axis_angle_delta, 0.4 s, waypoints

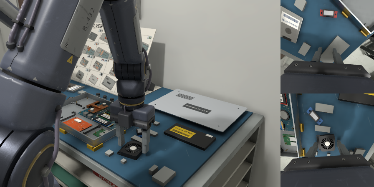R 399 -123 31, 0 0 -100, 22 -97 0, 65. L 420 398 62, 0 0 -100, -85 -52 0, 37. Base. Camera -31 -531 431, 69 61 -39, 66 -75 -2

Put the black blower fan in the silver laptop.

right position: 0.0 0.0 -0.3; rotation: 0.65 -0.12 -0.75 0.1
left position: 0.0 0.0 0.0
base: 0.0 0.0 0.0
